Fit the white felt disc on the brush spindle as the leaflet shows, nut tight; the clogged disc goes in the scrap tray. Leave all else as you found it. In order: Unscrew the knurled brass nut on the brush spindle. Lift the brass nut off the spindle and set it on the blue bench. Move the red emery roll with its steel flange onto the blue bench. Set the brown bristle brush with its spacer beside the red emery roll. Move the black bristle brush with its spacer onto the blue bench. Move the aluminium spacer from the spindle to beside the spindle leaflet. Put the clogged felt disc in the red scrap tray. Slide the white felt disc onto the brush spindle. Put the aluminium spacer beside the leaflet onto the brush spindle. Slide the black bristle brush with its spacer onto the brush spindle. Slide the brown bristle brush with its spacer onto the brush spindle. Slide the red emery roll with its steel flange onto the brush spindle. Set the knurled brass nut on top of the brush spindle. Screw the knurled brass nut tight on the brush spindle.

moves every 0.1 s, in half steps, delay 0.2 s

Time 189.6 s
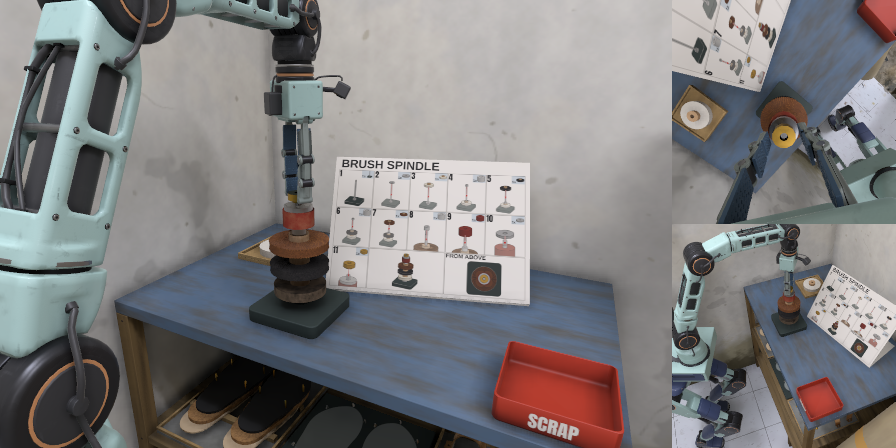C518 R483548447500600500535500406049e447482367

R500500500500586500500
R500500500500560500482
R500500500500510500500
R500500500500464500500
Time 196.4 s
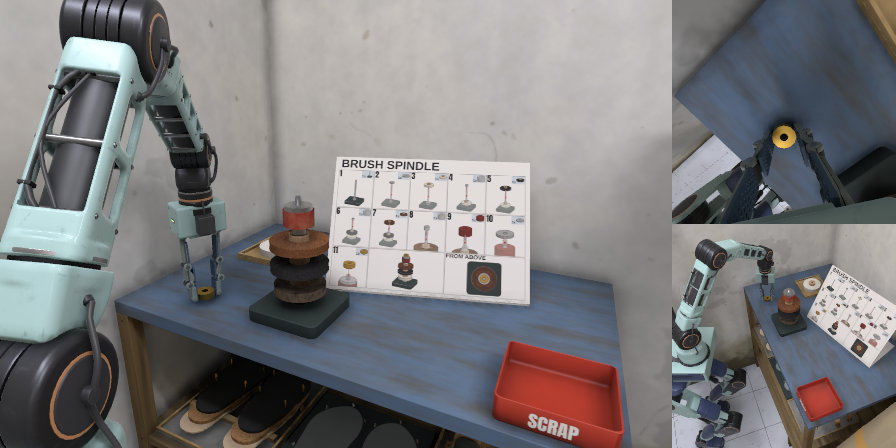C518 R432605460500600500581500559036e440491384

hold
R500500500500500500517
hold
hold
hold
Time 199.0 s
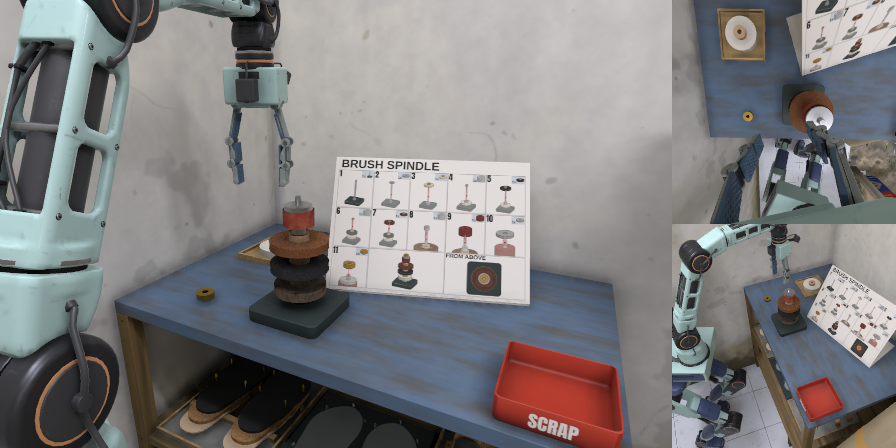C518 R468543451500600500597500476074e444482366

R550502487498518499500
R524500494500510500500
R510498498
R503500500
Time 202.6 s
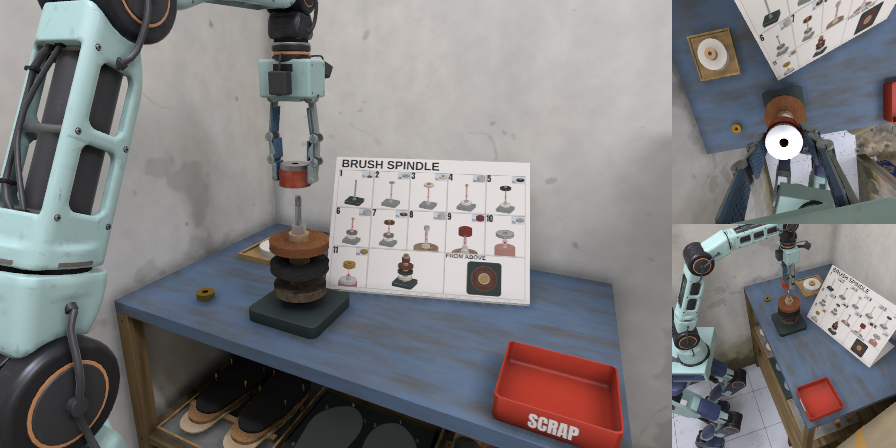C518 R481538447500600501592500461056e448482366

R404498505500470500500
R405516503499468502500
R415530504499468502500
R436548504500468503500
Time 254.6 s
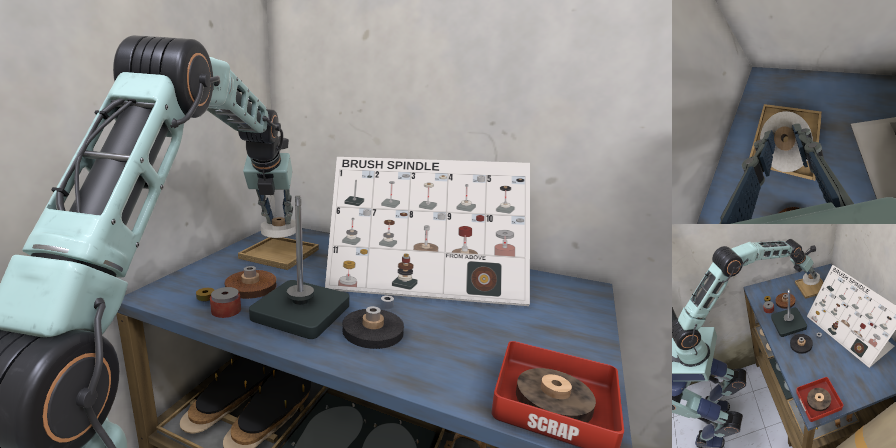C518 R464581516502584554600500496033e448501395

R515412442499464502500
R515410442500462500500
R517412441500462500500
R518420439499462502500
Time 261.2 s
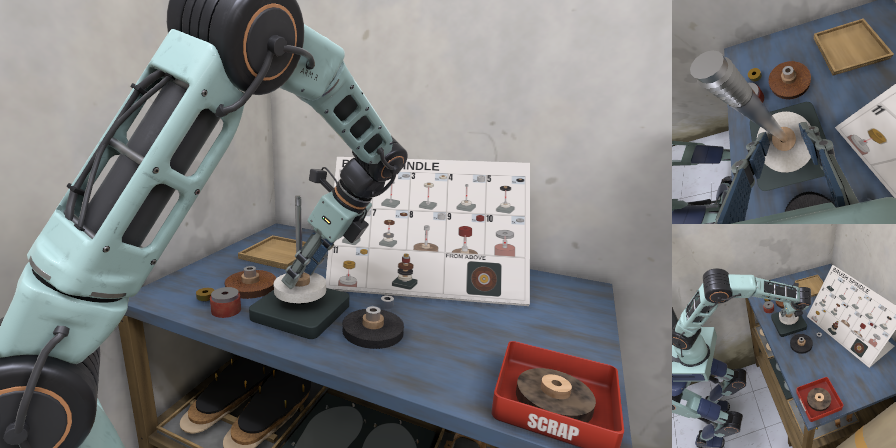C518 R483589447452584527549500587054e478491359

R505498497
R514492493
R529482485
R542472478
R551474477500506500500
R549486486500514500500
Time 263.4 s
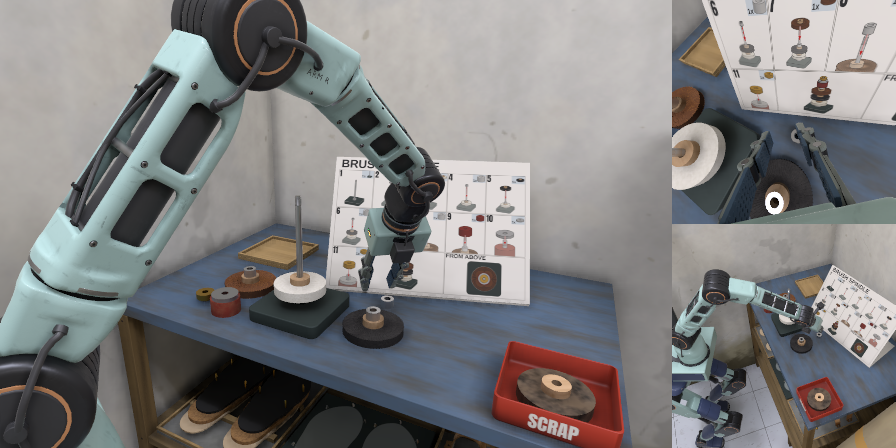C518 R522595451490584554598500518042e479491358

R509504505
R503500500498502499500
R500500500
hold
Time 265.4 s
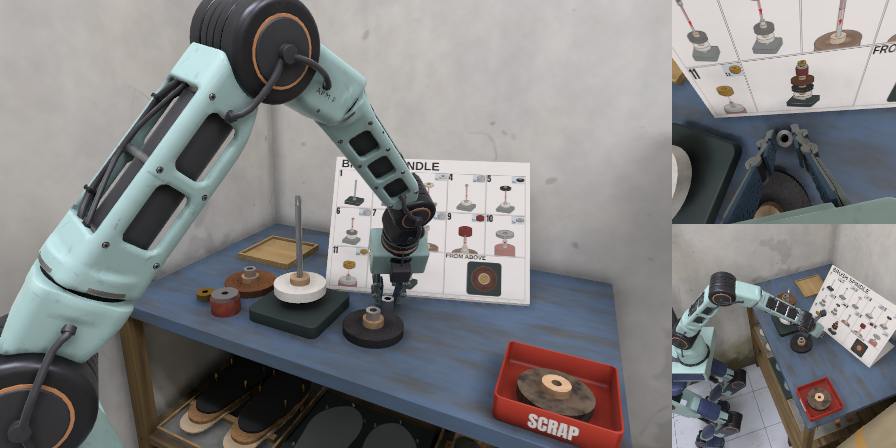C518 R526605453498584554600500504025e482494361

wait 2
R499488502
R497470500500498500500
R488448498500490500500
R481432497500482500500
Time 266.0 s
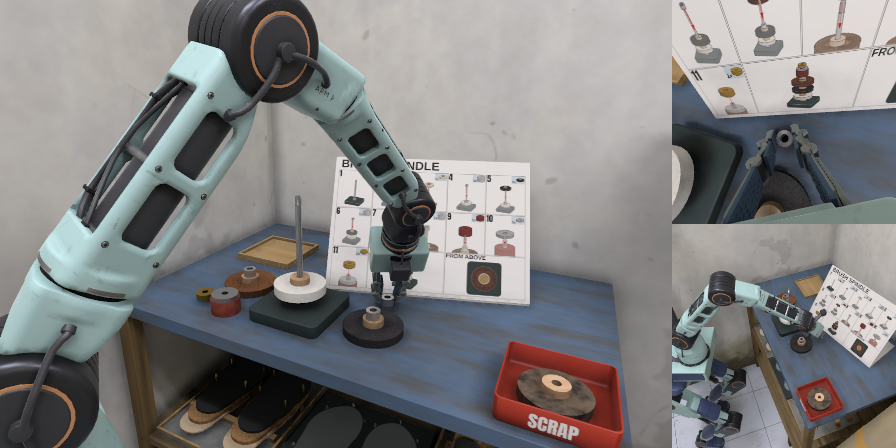C518 R525603453498584554600500504025e481493361

R470420495500474500500
R461414493500466500500
R457410492500462500500
R457412492499462502500
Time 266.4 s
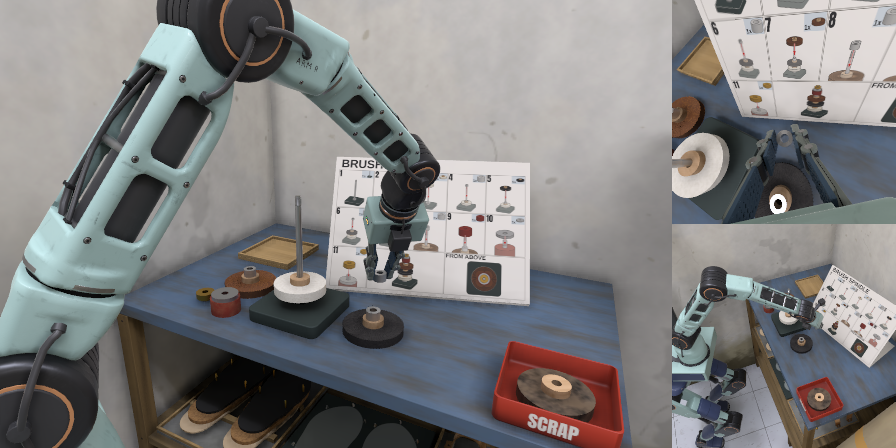C518 R520588453490584553598500519025e476489358

R457412495500462503500
R457410495502460501500
R456412494500462500500
R457410492499462502500
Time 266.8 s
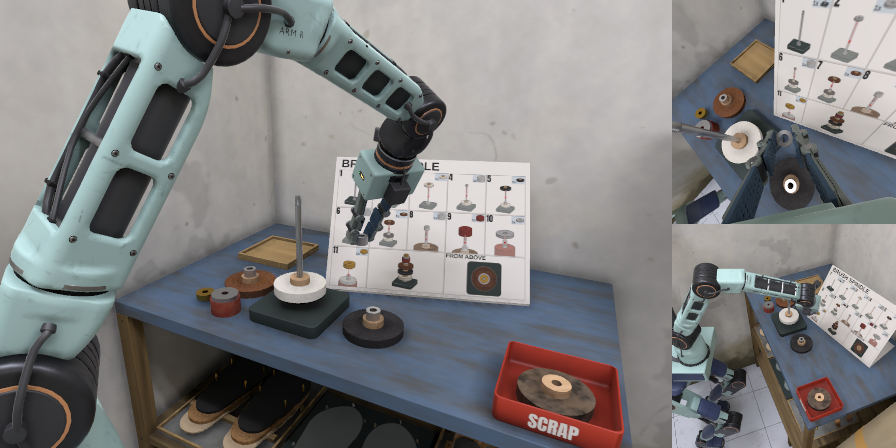C518 R511568451475584548589500546025e472486355

R454410492499460502500
R453418494500462503500
R438438492502462501500
R428462489500462500500
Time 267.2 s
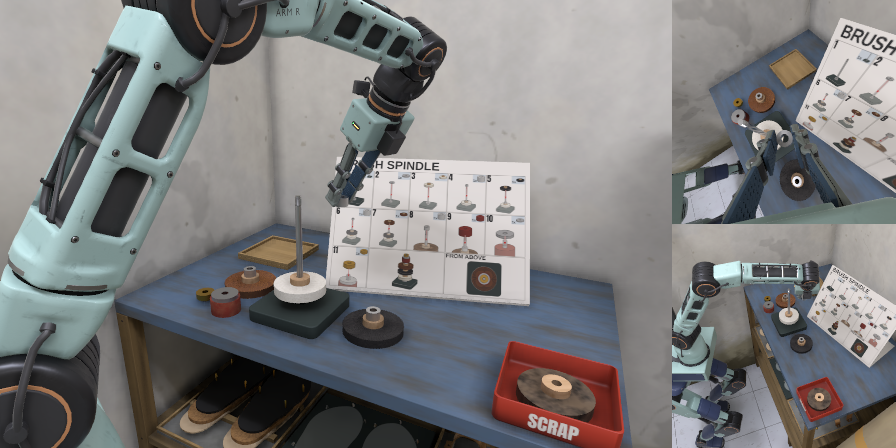C518 R501549449463584539572500570025e471485355

R430484490499468502500
R441498492499476502500
R464514496500486503500
R484520497
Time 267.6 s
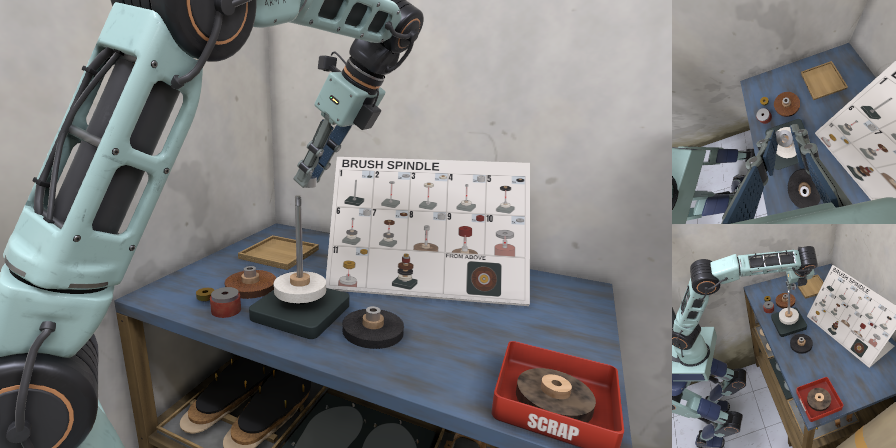C518 R487541447454584528552500585025e468485356

R496514499
R500504500
hold
hold
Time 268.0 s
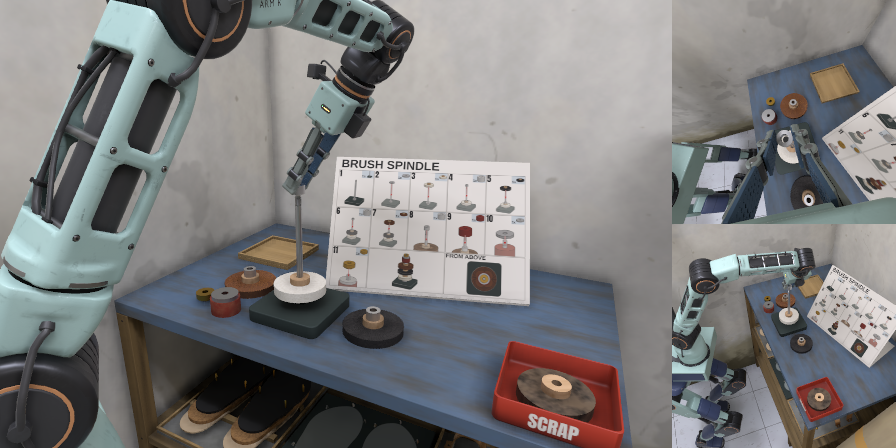C518 R483544447452584526549500587025e467484355

hold
R500502500
R499506502
R499510502
R500512500
R500512500
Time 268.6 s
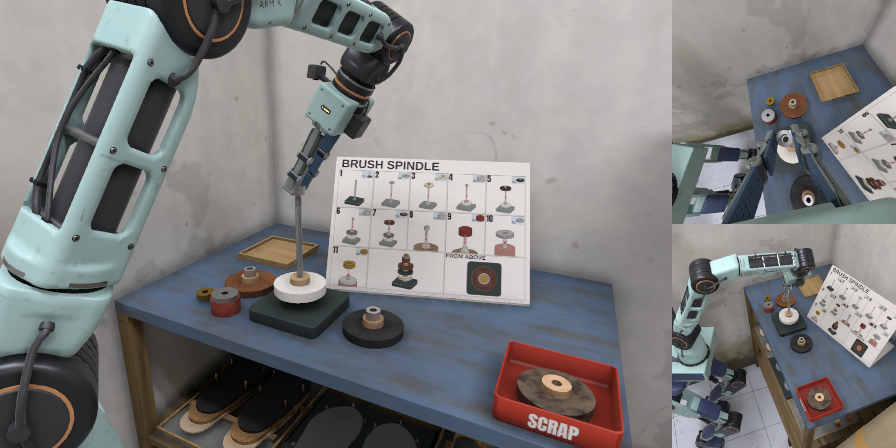C518 R483545447452584527549500587025e467484355

R500510500
R500510500
R501512498
R501512498
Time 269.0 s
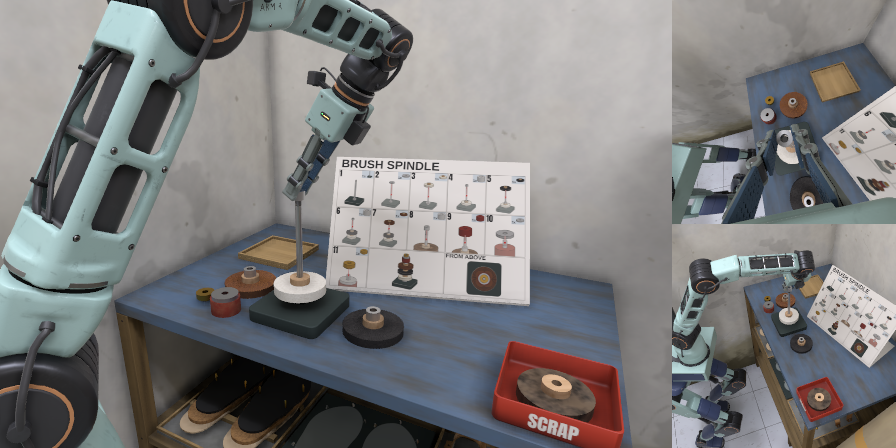C518 R483547447452584527549500587025e468484356

R500510500
R500510500
R500510500
R500506500
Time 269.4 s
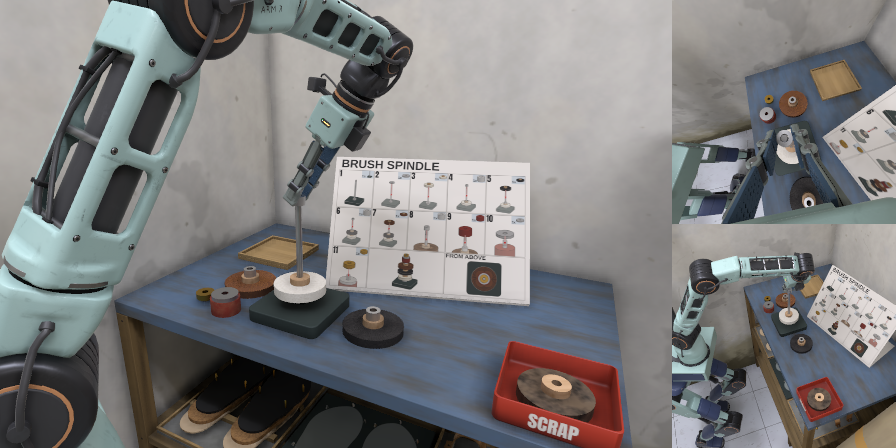C518 R483550447452584527549500587025e468484355

hold
hold
R500512500
R500528500
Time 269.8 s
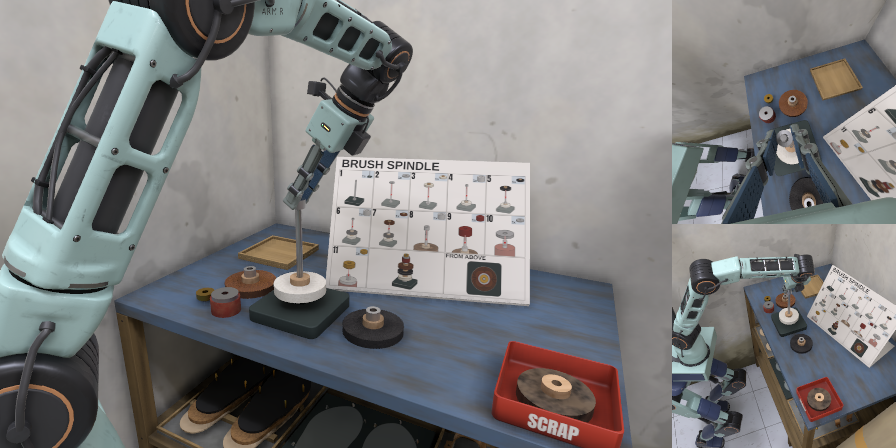C518 R483551447452584527549500587025e468484355

R500550500
R500568500
R500580500
R500584500
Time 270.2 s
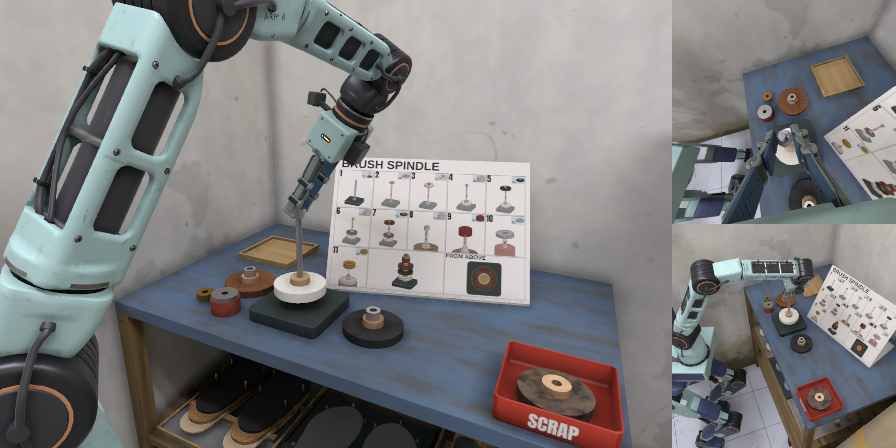C518 R483557447452584526549500587025e469485356

R501582498
R501574498
R500554500
R500536500
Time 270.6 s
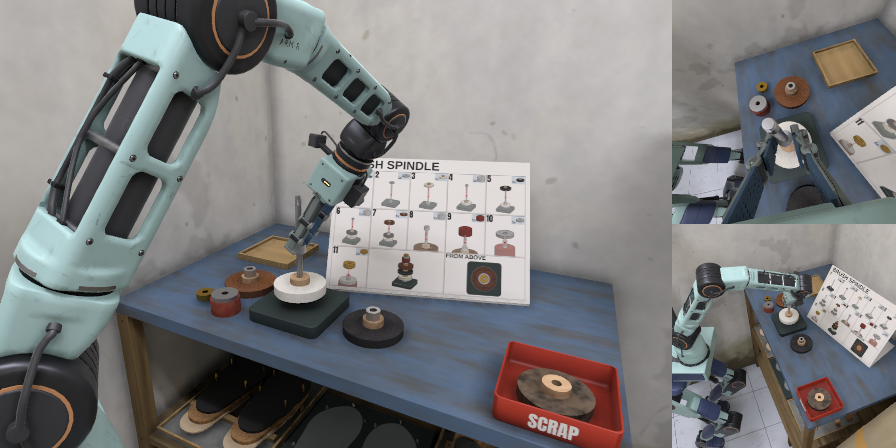C518 R483575447452584526549500587025e473487358

R500524500
R500516500
R500508500
hold
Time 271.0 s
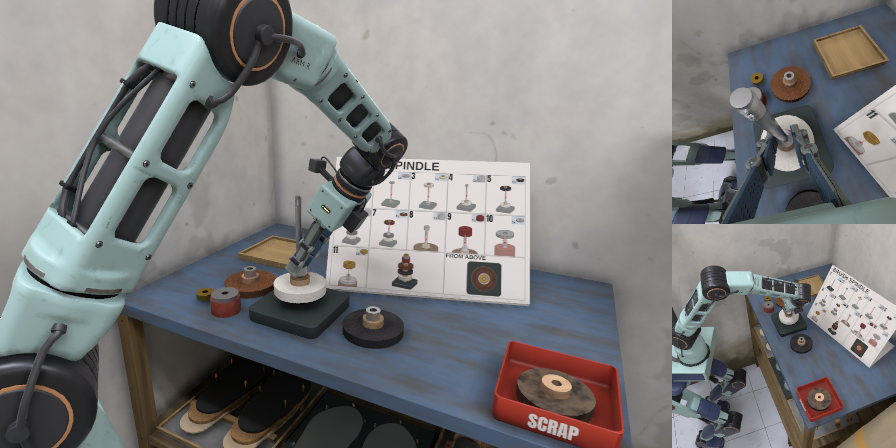C518 R483584447452584527549500587025e476489359

hold
R500500500500498500517
hold
hold
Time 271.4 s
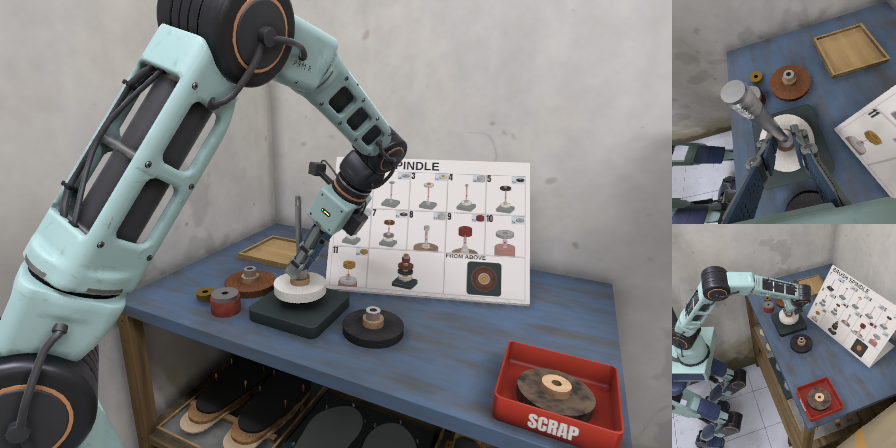C518 R483585447452584527549500587025e476490359

hold
hold
hold
R505496497
R515490492
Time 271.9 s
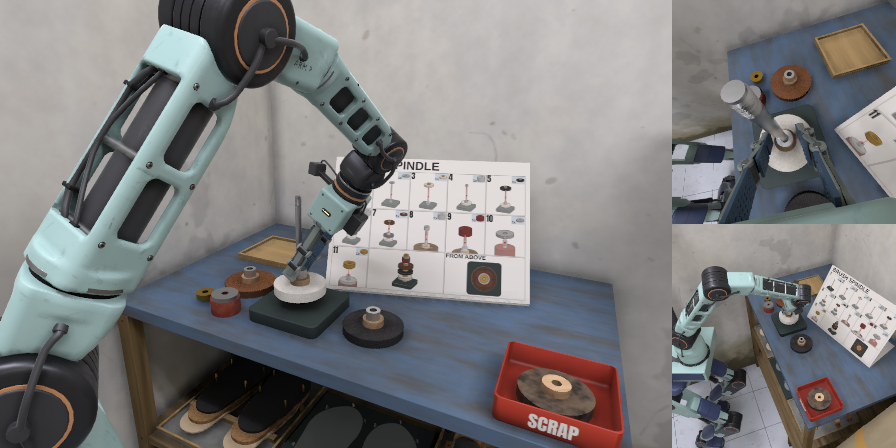C518 R483585447452584526548500588042e476490359

R530480483498502499500
R545472475498504499500
R548474475496510499513
R542486478491520498500
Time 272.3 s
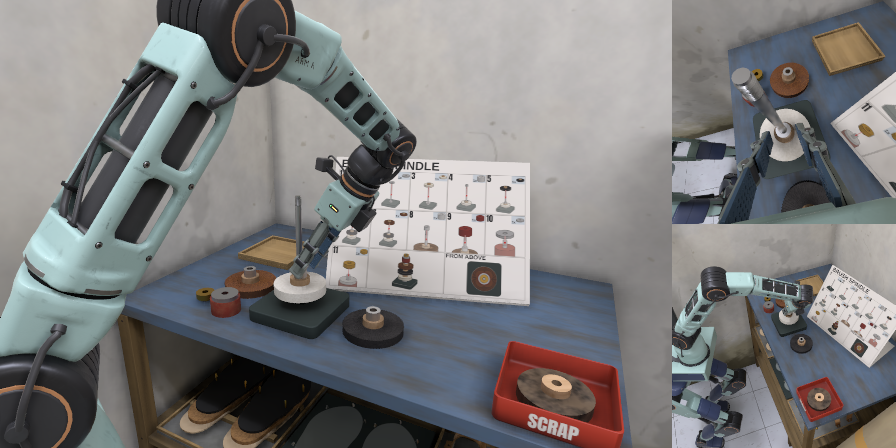C518 R488582444453584526549500587042e476489358

R531498485490526497500
R526504488488530495500
R523506488485534495500
R521510491485534495500
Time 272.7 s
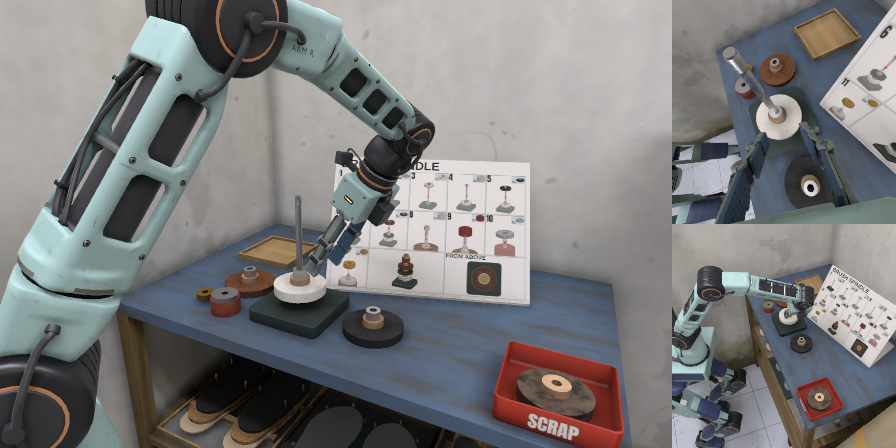C518 R496580440459587528562504578055e475488356

R521512491487534494500
R518512491484534494500
R518510491485534495500
R519510493487534494500
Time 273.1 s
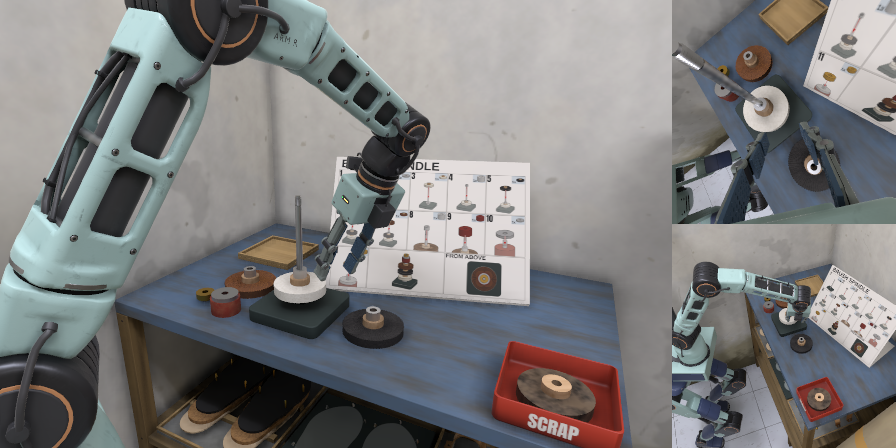C518 R501582438469591528580509559055e471486355

R518510491487534494500
R518510491485534495500
R518510491485534495500
R521510491485534493500
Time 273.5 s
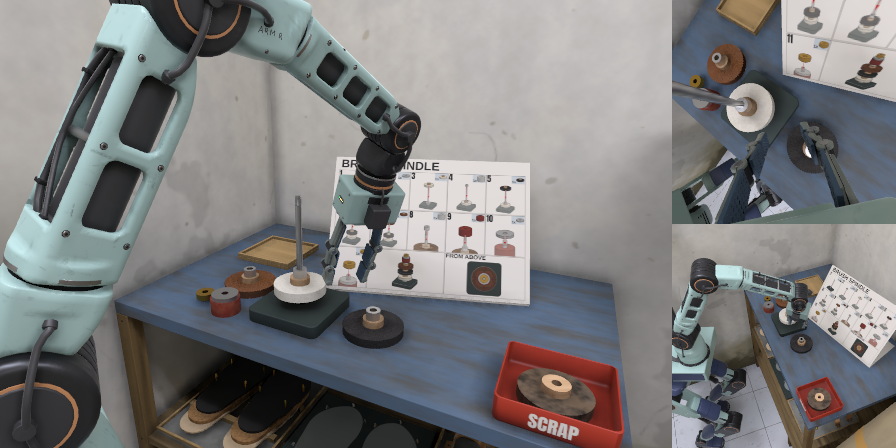C518 R505584436479595525593511535055e467484356

R519512493485534493500
R518512491485534495500
R518510491485534495500
R518510491485534495500
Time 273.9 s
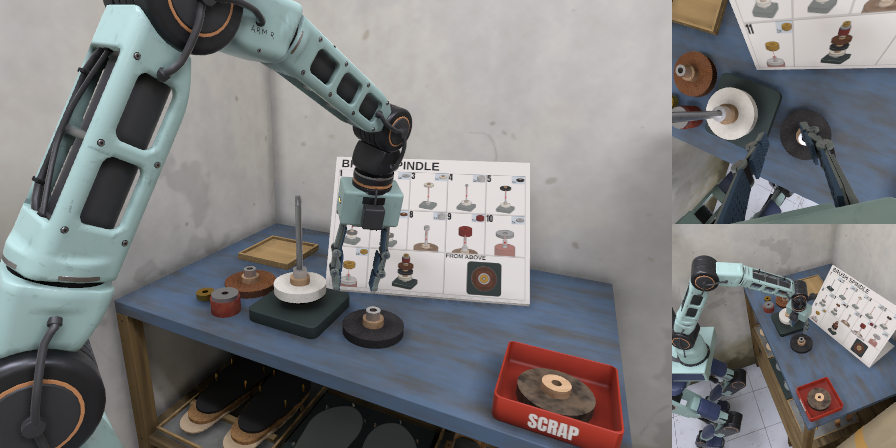C518 R509587434489598518599510509055e465484359

R518512491485534495500
R519512490487534494500
R518510491487534494500
R516508493488532495500
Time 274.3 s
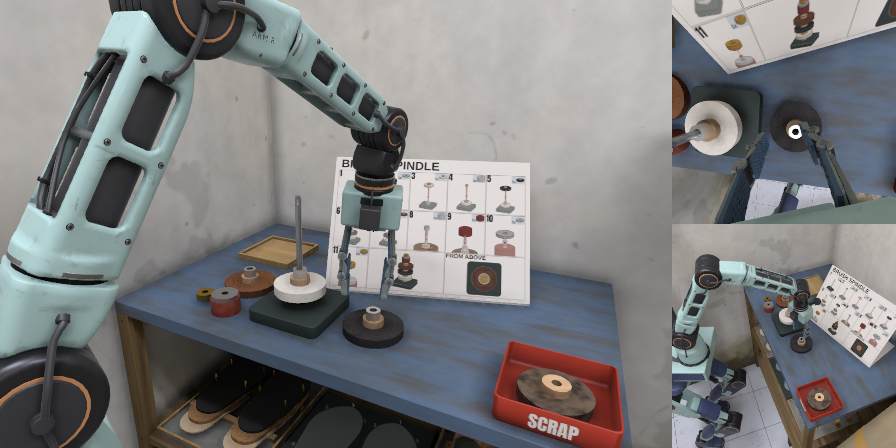C518 R513589432495599509598506483055e465485362

R515508495490526497500
R510506495491516498500
R504502498496508499500
hold
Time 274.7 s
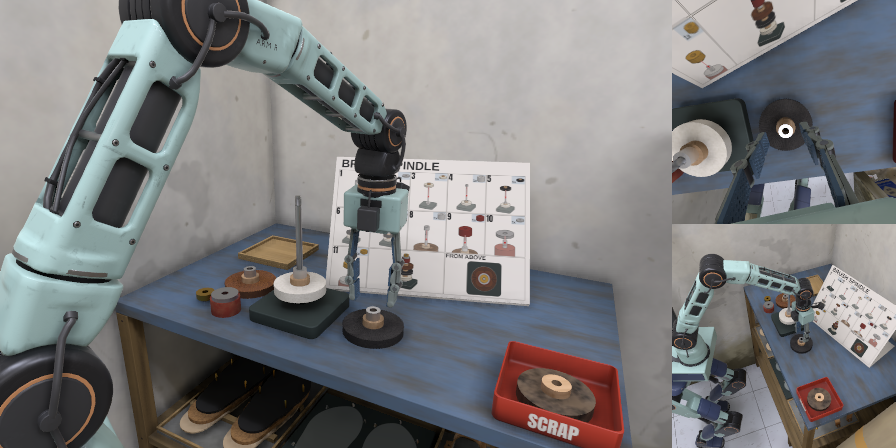C518 R516591430500600501592501462055e465487367

hold
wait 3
R500510500
R500522500
R500536500
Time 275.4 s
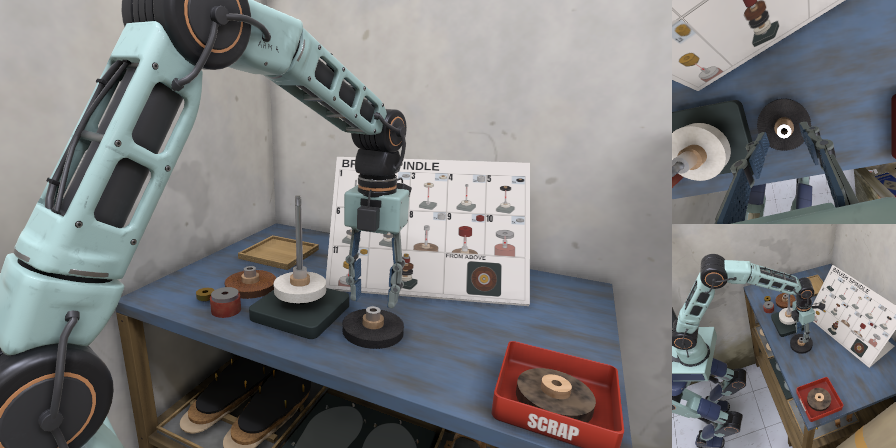C518 R517591430500600500592500460055e465487368

R498542499
R498538499
R500526500
R501512498
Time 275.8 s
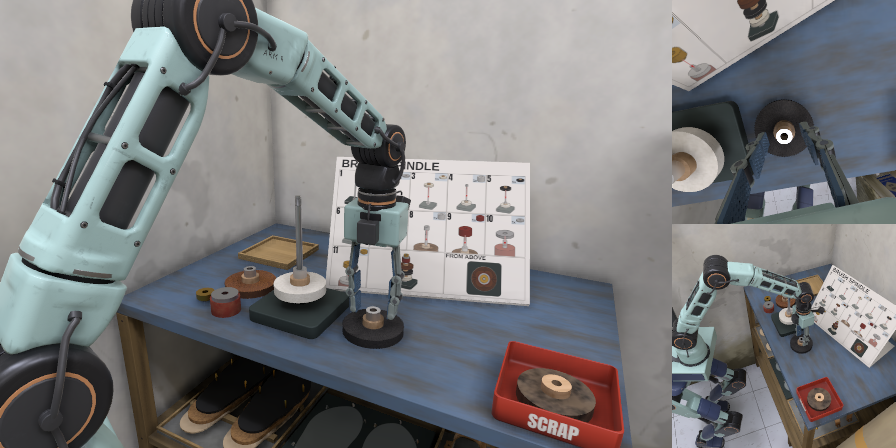C518 R516598430500600500592500460055e467489369

R501504498
R500500500
R500500500500500500478
hold
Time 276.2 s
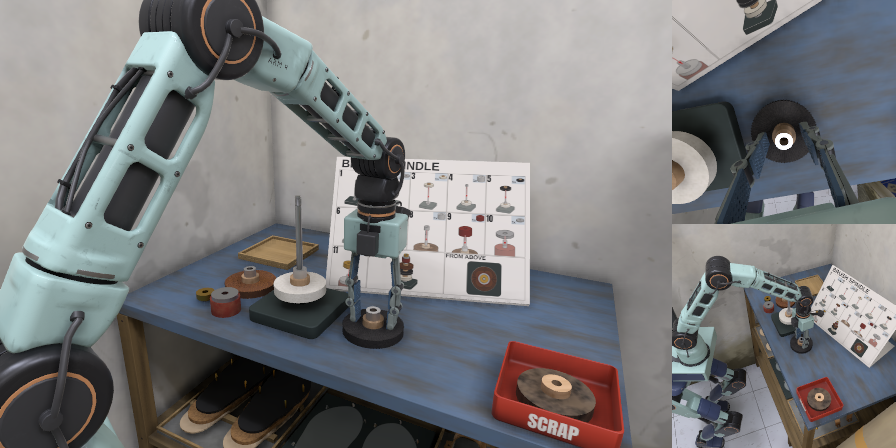C518 R516601430500600500592500460055e467490370

R500500500
hold
hold
hold
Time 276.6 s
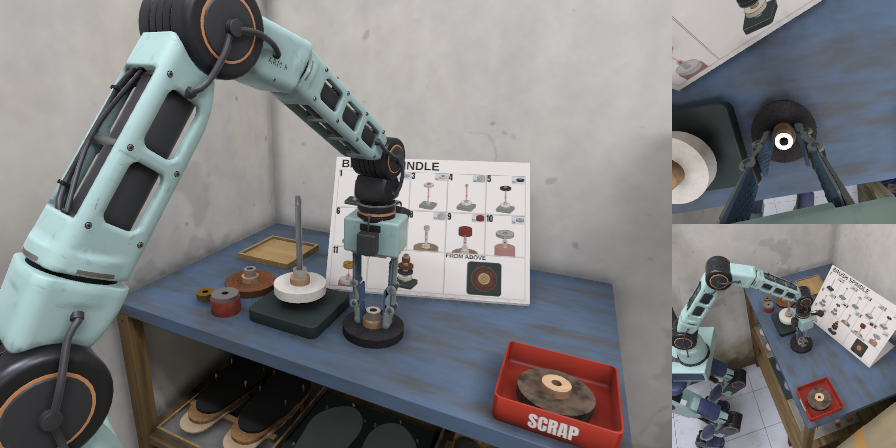C518 R516601430500600500592500460037e467490370

R500500500500500500495
hold
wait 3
R500486500
R499470502
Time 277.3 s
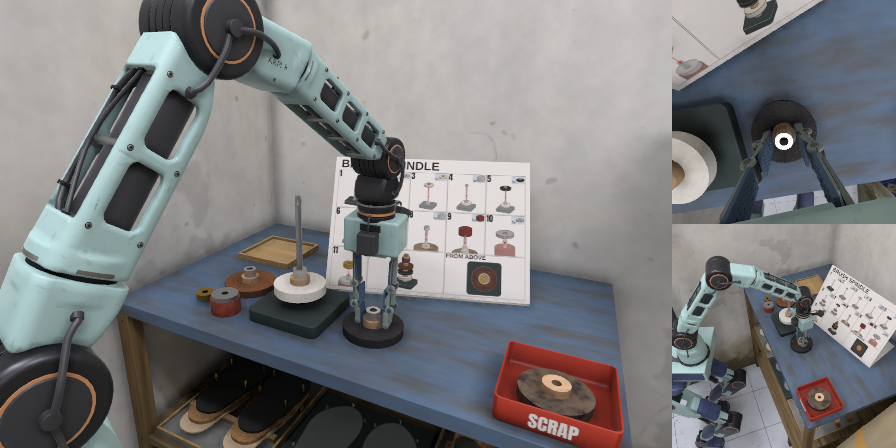C518 R516601430500600500592500460037e467490370

R495444503
R486422507
R479406509
R477398512
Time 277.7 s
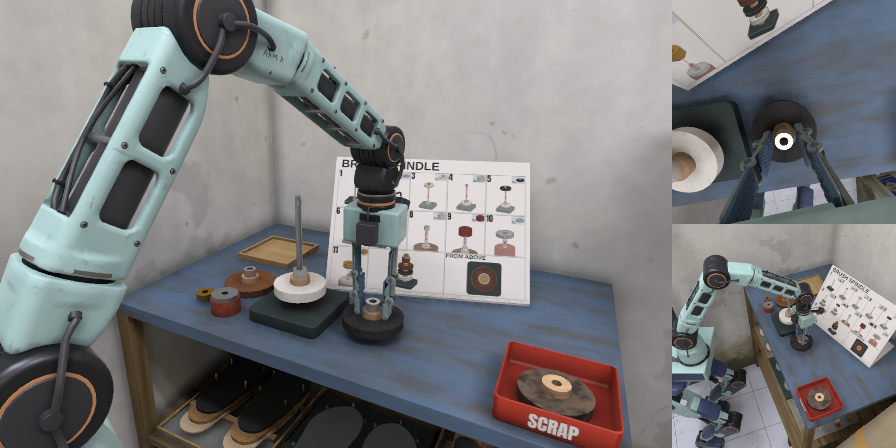C518 R516595430500600500592500460037e466488368

R474396512
R473398514
R474398512
R474398512
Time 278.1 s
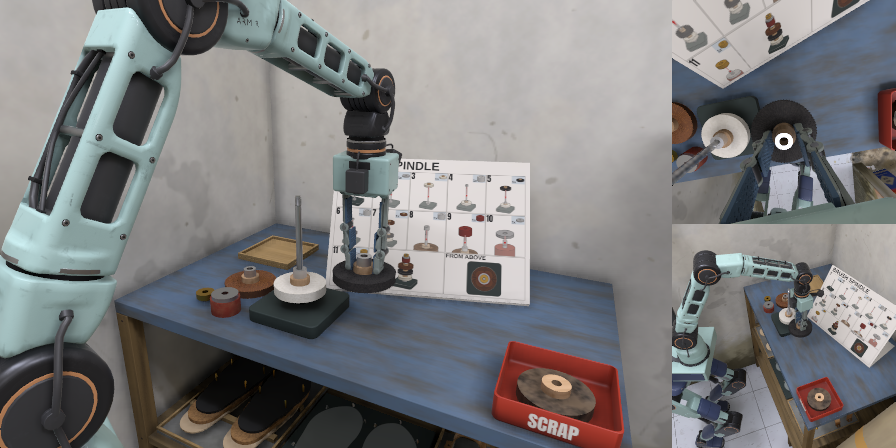C518 R511574433500600500592500460037e460484364

R474398512
R476400513
R477410512
R478422510
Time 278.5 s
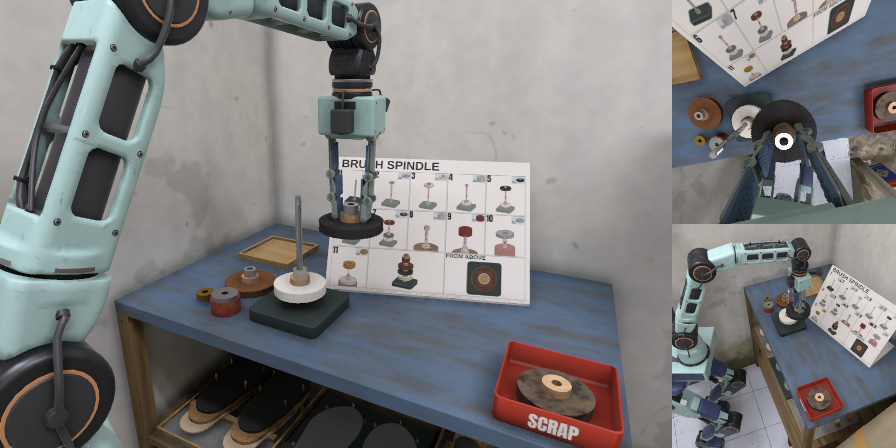C518 R505551435500600500592500460037e456482363

R476450513
R466476518
R447500528
R432516534
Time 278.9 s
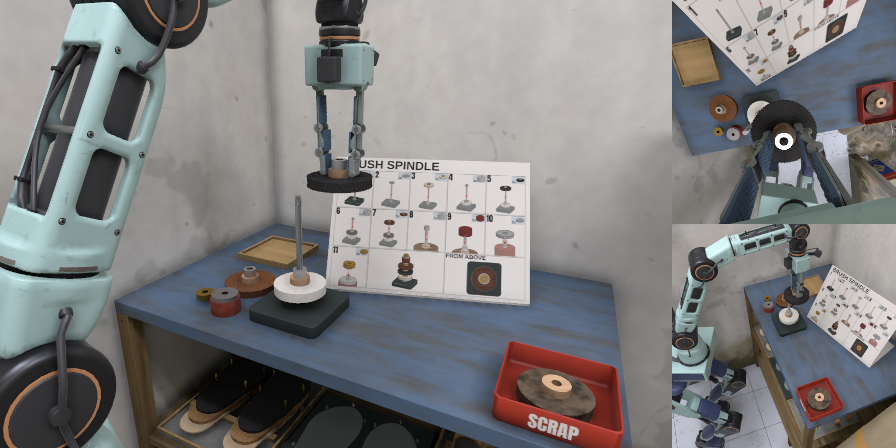C518 R500534438500600500592500460037e456483365

R430524535
R441522529
R466522516
R486524507
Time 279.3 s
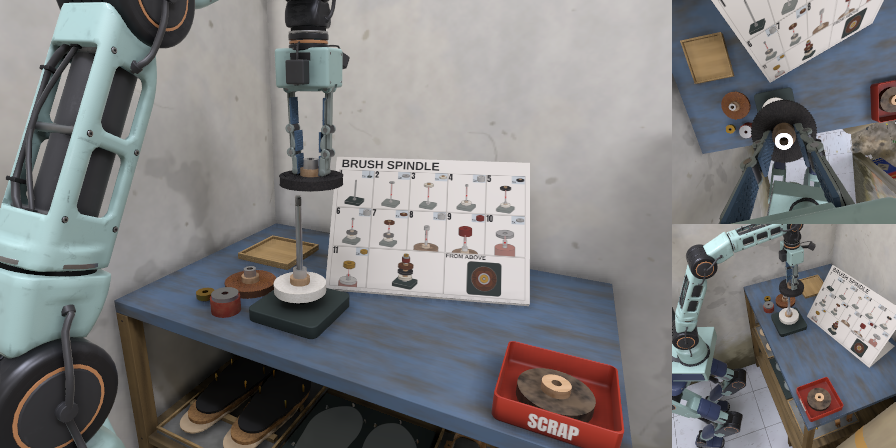C518 R487537445500600500592500460037e452483366

hold
R500504500
hold
hold
